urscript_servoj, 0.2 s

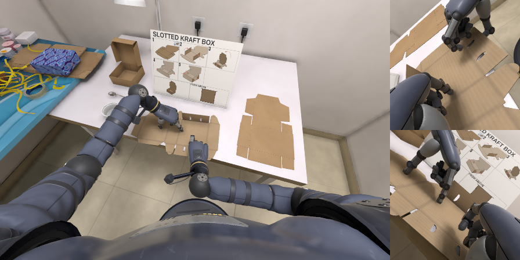R joints 13 22 -75 113 -43 -82 80, 398 -21 719, 43 -1 -90, 90 -3 43, 31, tips 16 16 107, 16 79 107, 6 44 75, -10 40 66, -21 39 59. L joints 37 17 -36 74 69 -87 -75, 513 76 729, 0 0 -100, 24 97 0, 61, tips 15 5 125, 14 -98 125, 6 -44 74, -10 -40 66, -21 -39 60. Torso joints 648. Base. Head -5 58. Camera 117 -5 1345, 52 -4 -85, -8 -100 0
servoj([0.2234, 0.3881, -1.3080, 1.9766, -0.7496, -1.4344, 1.4042]) # right
rq_move(174) # right
set_thumb([0.016, 0.016, 0.107]) # right
set_index([0.016, 0.079, 0.107]) # right
set_middle([0.006, 0.044, 0.075]) # right
set_ring([-0.010, 0.040, 0.066]) # right
set_little([-0.021, 0.039, 0.059]) # right
servoj([0.6461, 0.2934, -0.6361, 1.2869, 1.2043, -1.5227, -1.3067]) # left
rq_move(93) # left
set_thumb([0.015, 0.005, 0.125]) # left
set_index([0.014, -0.098, 0.125]) # left
set_middle([0.006, -0.044, 0.074]) # left
set_ring([-0.010, -0.040, 0.066]) # left
set_little([-0.021, -0.039, 0.060]) # left
set_torso([0.648])
set_base([0.000, 0.000, 0.0000])
set_head([-0.0797, 1.0178])

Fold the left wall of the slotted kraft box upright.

servoj([0.2614, 0.3946, -1.2941, 2.0367, -0.6928, -1.4729, 1.3517]) # right
set_thumb([0.016, 0.016, 0.106]) # right
set_index([0.015, 0.078, 0.107]) # right
servoj([0.6425, 0.2898, -0.6387, 1.2697, 1.1970, -1.5098, -1.3139]) # left
rq_move(133) # left
set_thumb([0.015, 0.002, 0.125]) # left
set_index([0.015, -0.096, 0.125]) # left
set_middle([0.006, -0.044, 0.075]) # left
set_base([0.000, 0.000, 0.0002])
set_head([-0.0787, 1.0177])
